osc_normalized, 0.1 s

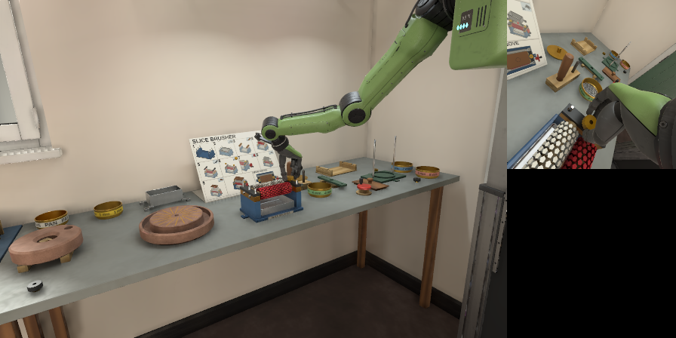R 419 -479 123, 4 4 -100, -85 -53 -5, 28, tips 14 26 124, 24 70 125, 6 70 125, -10 43 56. Base. Camera 627 600 438, -6 -97 -25, -100 8 -5

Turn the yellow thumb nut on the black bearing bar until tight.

[-0.001, 0.002, 0.001, 0.008, -0.021, 0.323, 0.45, 0.000, 0.000, 0.000, 0.000, 0.000, 0.000, 0.000, 0.000, 0.000, 0.000, 0.000, 0.000, 0.000, 0.000, 0.000]
